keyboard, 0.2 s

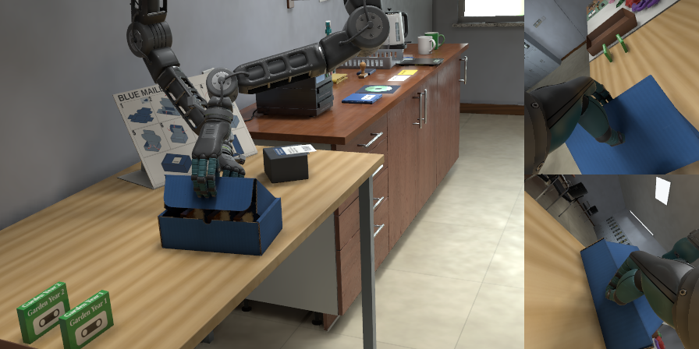R -124 593 1591, -18 80 -58, 51 -43 -74, 0, tips 14 41 124, 18 52 126, 6 44 68, -10 41 60. L -154 498 1474, 2 100 7, 32 -8 94, 68, tips 15 -6 124, 21 -89 125, 4 -89 125, -12 -88 122. Base. Camera 644, -2 31 95, 100 7 0

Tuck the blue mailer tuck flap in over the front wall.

R> index 0 1 0 L> d1 f8 w1 k1 x3 index 0 1 0 middle 0 1 0
